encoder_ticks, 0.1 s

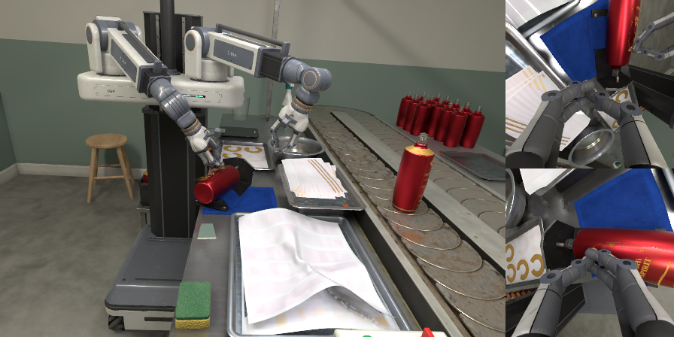R joints -41 68 22 38 -63 41, 298 225 114, -25 52 -82, 91 -17 -38, 0, tips 0 -2 144, 12 2 146, -12 1 147. L joints 43 83 62 5 -106 15, 345 412 196, -23 -34 -91, -49 -77 41, 0, tips 0 1 141, 12 -1 145, -12 -2 145. Torso joints 712. Camera 1325 284 529, -92 5 -38, 3 100 7
1581,2819,22,2484,1329,2513,0,0,-2,144,12,2,146,-12,1,147,2534,2988,62,2109,839,2219,0,0,1,141,12,-1,145,-12,-2,145,712

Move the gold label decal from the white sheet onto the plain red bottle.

1589,2842,19,2471,1284,2537,0,0,15,134,12,-12,138,-12,-15,138,2534,2988,62,2109,839,2219,0,0,-1,139,12,2,143,-12,2,143,712
